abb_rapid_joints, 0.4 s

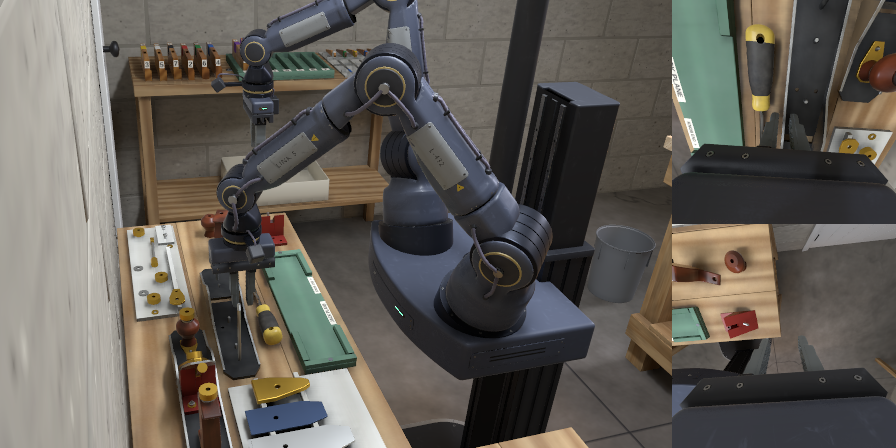R joints -12 6 -40 104 -16 63 -22, 352 -414 1031, 0 0 -100, 0 -100 0, 40. L joints -44 54 -24 91 2 48 116, 464 -12 896, 0 0 -100, 100 0 0, 15. Torso joints 527. Base. Camera 651 1018 1612, -29 -83 -47, -95 30 6
T_ROB_R: MoveAbsJ [-12.4,5.5,-40.4,103.9,-16.0,63.4,-21.6], vmax, fine, tool0;
T_ROB_R: g_MoveTo 40.0;
T_ROB_L: MoveAbsJ [-43.8,53.8,-23.6,90.7,1.6,47.7,116.4], vmax, fine, tool0;
T_ROB_L: g_MoveTo 14.9;
Set_torso [526.6];
Set_base [0.0,0.0,0.0];

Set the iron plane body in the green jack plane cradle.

T_ROB_L: MoveAbsJ [-43.1,55.8,-23.3,90.8,1.9,45.7,116.1], vmax, fine, tool0;
T_ROB_L: g_MoveTo 0.0;
